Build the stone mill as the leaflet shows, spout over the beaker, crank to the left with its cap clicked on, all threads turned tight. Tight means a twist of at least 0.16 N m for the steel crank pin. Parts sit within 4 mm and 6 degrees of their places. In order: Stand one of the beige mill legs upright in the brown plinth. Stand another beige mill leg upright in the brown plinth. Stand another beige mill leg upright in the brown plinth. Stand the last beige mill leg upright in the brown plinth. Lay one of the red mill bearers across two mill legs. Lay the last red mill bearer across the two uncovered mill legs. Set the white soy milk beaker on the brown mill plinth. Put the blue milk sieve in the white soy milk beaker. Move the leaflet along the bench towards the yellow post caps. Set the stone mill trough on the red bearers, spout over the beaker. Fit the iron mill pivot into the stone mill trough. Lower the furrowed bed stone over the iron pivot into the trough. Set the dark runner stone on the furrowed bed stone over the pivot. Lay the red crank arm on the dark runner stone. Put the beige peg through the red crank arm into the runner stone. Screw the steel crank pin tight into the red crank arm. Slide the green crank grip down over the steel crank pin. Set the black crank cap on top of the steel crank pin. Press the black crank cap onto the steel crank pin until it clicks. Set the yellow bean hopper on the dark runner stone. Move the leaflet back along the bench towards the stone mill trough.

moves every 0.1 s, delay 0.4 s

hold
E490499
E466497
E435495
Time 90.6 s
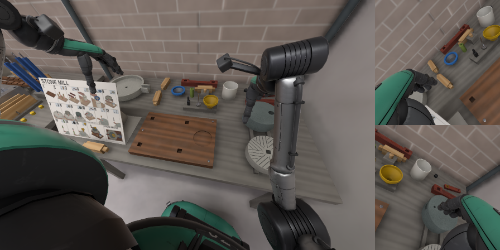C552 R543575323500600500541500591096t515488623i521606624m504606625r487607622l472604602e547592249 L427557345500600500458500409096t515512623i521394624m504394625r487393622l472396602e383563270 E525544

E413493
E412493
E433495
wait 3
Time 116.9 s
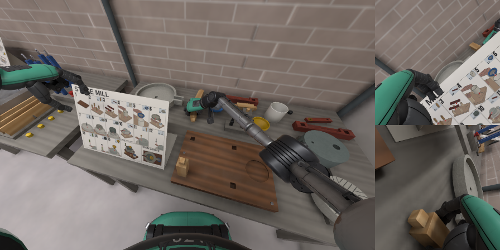C551 R507635380506591542401501512034t515521624i524569626m506570625r490540566l479539560e562578284 L415562325511597523459525412050t515486624i524421626m506421626r490460566l479461559e375561223 E500542

R500498500i497477492m499480492r500500497l501501497
R499490500499500500500r500500497
R499480500499501501500l500500498
R500475498496505505500r500500497l500500498
R501476496494509510500
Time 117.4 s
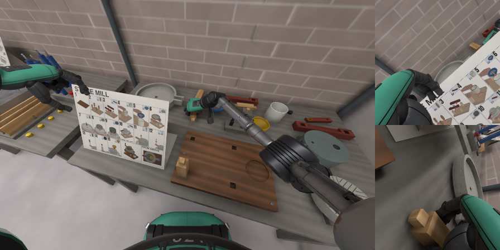C551 R507635380506591542401501512030t514524624i524568625m506569625r490540564l479539557e562578284 L415562325511597523459525412050t515486624i524421626m506421626r490460566l479461559e375561223 E500542

R502479495492511512500r500501497l500501498
R501481495491512513500
R502482494491512513500
R501483493491512514500r500501498l500501498
R501483491491512514500
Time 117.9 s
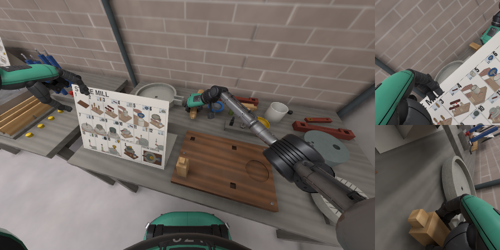C551 R506628379504592538401498516030t514524624i524568625m506569625r490540560l479540554e565578284 L415562325511597523459525412050t515486624i524421626m506421626r490460566l479461559e375561223 E500542

R501483490491512513500
R501485489491512513500i496477492r499501499
R502486489491512513500
R502487488491512514500
R501488486492512514500
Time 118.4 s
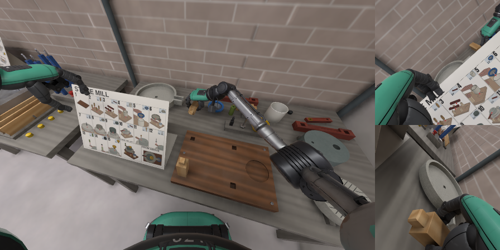C551 R506619375489596525410480538030t514524624i524568625m506569625r490541557l478541552e570580281 L415562325511597523459525412050t515486624i524421626m506421626r490460566l479461559e375561223 E500542

R501489485492512513500
R501490484491512513500
R502491484491512513500
R501492484491512514500
R500493483491512513500
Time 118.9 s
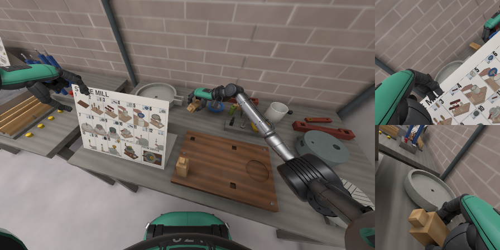C551 R506611369468594513429467562030t514524624i523568625m506568625r490542556l478541551e575586274 L415562325511597523459525412050t515486624i524421626m506421626r490460566l479461559e375561223 E500542

R501494482491512513500
R501496482491512513500
R501497481491511514500
R501498481491511514500
R501499481491512513500
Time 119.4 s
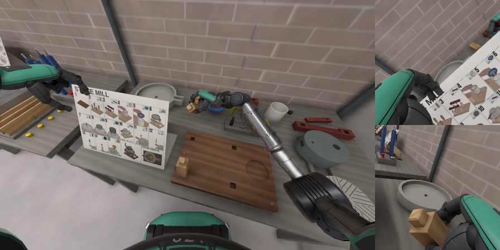C551 R506606361451587509450464579030t514524624i522568625m506568625r490542556l478541551e578592264 L415562325511597523459525412050t515486624i524421626m506421626r490460566l479461559e375561223 E500542

R500500481491512513500
R500501480491512513500
R500503480491512514500
R500504480491512513500
R500505481491511513500
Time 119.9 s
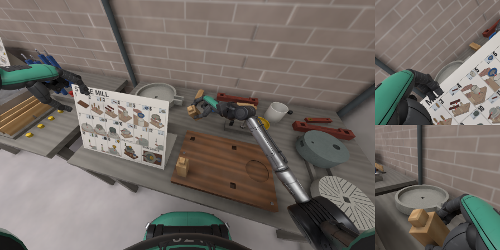C551 R506604351433573508479470593030t514524624i522568625m506568625r490542556l478541551e578599251 L415562325511597523459525412050t515486624i524421626m506421626r490460566l479461559e375561223 E500542

R500506482492511513500
R499509483492511513500e485506468
R499509484492511512500e490503471
R500508487493509510500e496500478
R500506490495507508500e496500483
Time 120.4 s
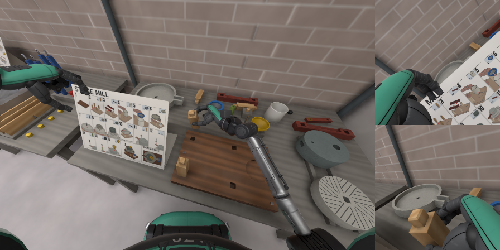C551 R505605341420558514505483598030t514524624i522568625m506568625r490542556l478541551e572605234 L415562325511597523459525412050t515486624i524421626m506421626r490460566l479461559e375561223 E500542

R500504494497504505500 Le499498498
hold
hold
R500500500
hold
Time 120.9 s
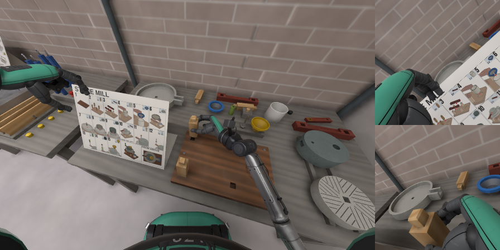C551 R505608335413544522524498597030t514524624i522568625m506568625r490542556l478541551e568606221 L415562325511597523459526412050t515486624i524421626m506421626r490460566l479461559e375561223 E500542

R500501500
R500503500499500500500
R499505501
R499506501499500501500
R500506501
R501506500
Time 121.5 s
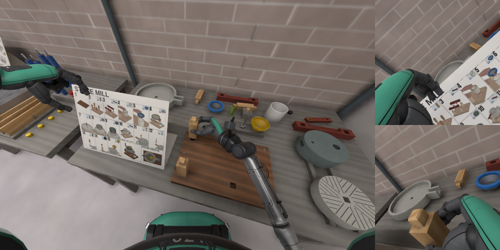C551 R505609334412542523525500597030t514524624i522568625m506568625r490542556l478541551e567606220 L415562325511597523459525412050t515486624i524421626m506421626r490460566l479461559e375560223 E500542

R500506500500501500500
R500506500
R500506500
R500505500
R500506500
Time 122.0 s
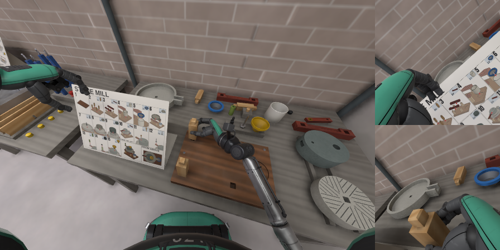C551 R505612334412542522525501597030t514524624i522568625m506568625r490542556l478541551e567606220 L415562325511597523459525412050t515486624i524421626m506421626r490460566l479461559e375560223 E500542

R500506500
R501506500
R500505500
R500504500t504541482m500481492r500501500
hold
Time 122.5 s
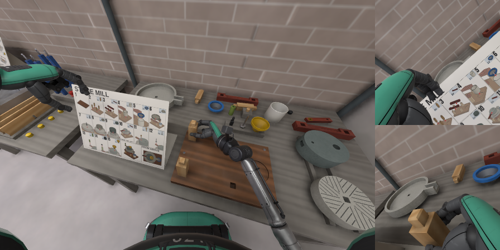C551 R505615334412542523526501597030t514524624i522568625m506568625r490542556l478541551e567606220 L415562325511597523459525412050t515486624i524421626m506421626r490460566l479461559e375560223 E500542

R500502500
hold
hold
R500500500
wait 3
R500500500
hold
hold
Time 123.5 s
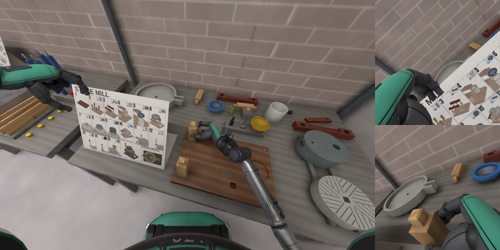C551 R505617335412542523526501597030t515523624i523568625m507568625r490543556l478541551e568606220 L415562325511597523459526412050t515486624i524421626m506421626r490460566l479461559e375560223 E500542

hold
R500501500t502530490i499483495m499486495
Rt500509498i500495499m500496499
Rt500499500i500501500m500501500
Rt500499500i499501500m500501500
Rt500499500i499502500m500502500
R502499499t500498500i499502500m500502500
R510494497t500494500i500506500m500506500r500499502l500499501
R520488496t500491500i500510500m500510500l500499503
R531482501500500496500t500494500i501507500m499507500r500498506
R537479508499500491500r500499504l501499506
R536479519499500486500l501500504
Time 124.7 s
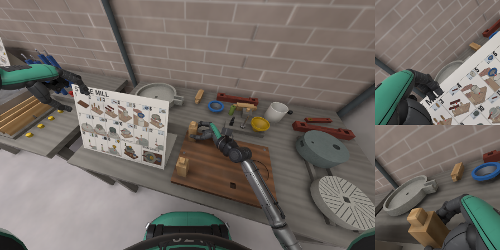C551 R505617334412542523526501597036t515521624i523571626m507571625r490543556l478541551e568606219 L415562325511597523459525412050t515486624i524421626m506421626r490460566l479461559e375560223 E500542

R532484528498500482500t500501500r500500502
R530488533498501480500r500500502l500500502
R530491534498501480500r500500502
R530493533498501480500r500500502
R530494533498501479500r500500502l500500501
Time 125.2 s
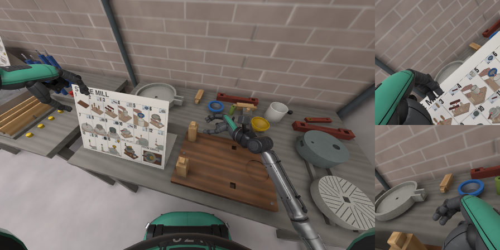C551 R520610337417551523526499597051t515513624i523579626m506579625r490541561l478540557e577604223 L415562325511597523459526412050t515486624i524421626m506421626r490460566l479461559e374560223 E500542

R530496533498501479500
R530498533498500480500r500500502
R530500533498500480500r500499501l501499501
R529501533498501480500
R529502533498501480500
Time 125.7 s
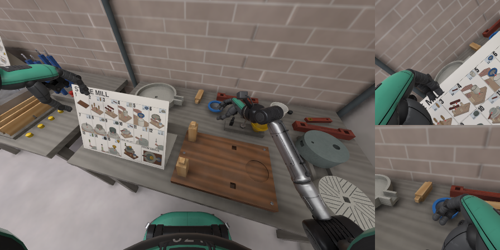C551 R537606355443580521525493596050t515514624i523579626m506579625r490541565l478540559e583599243 L415562325511597523459526412050t515486624i524421626m506421626r490460566l479461559e375560223 E500542

R529504533498501480500
R529506533498501480500
R528508532498501480500
R527510532498501479500
R526513531499500480500
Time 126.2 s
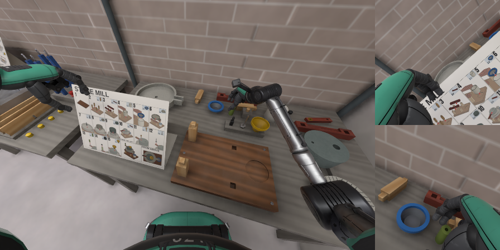C551 R554608372474595517523489597050t515514624i523579626m506579625r490540566l479539560e586590260 L415562325511597523459525412050t515486624i524421626m506421626r490460566l479461559e375560223 E500542

R524517529499500481500
R522520526499500482500
R517519521499500484500
R512516516499500488500
R506510509500500493500
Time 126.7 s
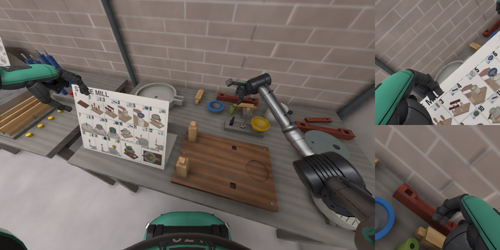C551 R568612387505599514519485597050t515514624i523579626m506579625r490540566l479539560e582581275 L415562325511597523459525412050t515486624i524421626m506421626r490460566l479461559e375560223 E500542

hold
hold
hold
hold
R501511499t500503500i500497500m500497500
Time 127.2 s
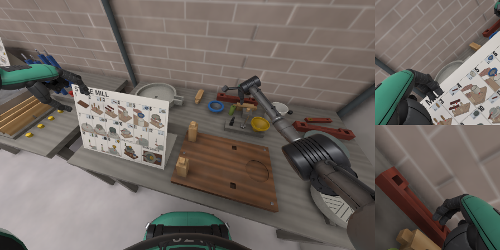C551 R577620396529595511515484597050t515514624i523579626m506579625r490540566l479539560e575575283 L415562325511597523459525412050t515486624i524421626m506421626r490460566l479461559e375560222 E500542

R503521498t500505500i500498500m500498500l500500499
R504528498t501515498i500493499m500493498r500501498l500501498
R503525499500499500500t500502500i500499500m500499500r500501500l500501500
R502521499m500499500r500500501l500500501
R502516499t499494501i500502500r500500501
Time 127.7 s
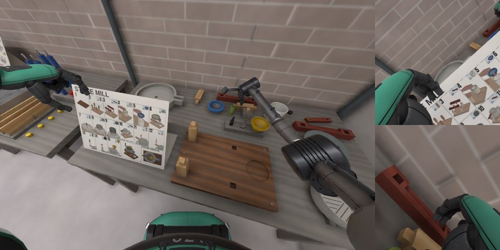C551 R577621396529595512515483597049t515515624i523579626m506579625r490540566l479539560e575575283 L415562325511597523459525412050t515486624i524421626m506421626r490460566l479461559e375560223 E500542

R502509500
hold
hold
hold
hold
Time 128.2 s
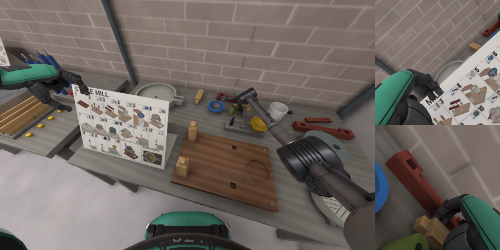C551 R579633396529595512514484598042t515519624i523576625m506576625r490540566l479539560e573576283 L415562325511597523459525412050t515486624i524421626m506421626r490460566l479461559e375560223 E500542

Rt500504500i500498500m500498500
Rt500506500i500496500m500496500
Rt500506500i500496500m500496500
Rt500505500i500496500m500495500
Rt500500499i500496500m500501500
Rt500501499i500501500m500499500
Rt501518496i499494499m500493498r500500499l500500498
Rt503534489i499486497m500484495r500500497l501500497
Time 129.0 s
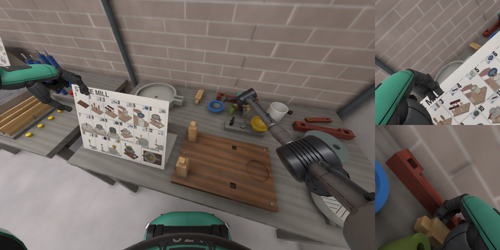C551 R579634396529595512514483598035t515523625i523573625m506573625r490540566l478539560e572576283 L415562325511597523459525412050t515486624i524421626m506421626r490460566l479461559e375560223 E500542

R500498500t505542482i498479494m499479492
R500489500m499479491r500500497l501501497
R500478499500500501500t505541481i497478493m499478491r500500497
R500466495501501506500l501500498
R500458491502502512500r500500497l500500498
R499454487504502517500e527504484
